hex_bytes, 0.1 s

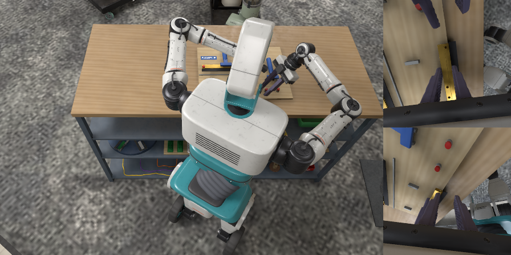R 360 1123 926, -48 87 -10, 34 8 -94, 34. L 244 1176 939, 0 100 0, 3 0 -100, 24. Base. Camera 1206, 1 84 54, 100 -2 0

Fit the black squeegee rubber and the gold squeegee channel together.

81B7F07F87B583A72BBBF800800800800800800A54800800800
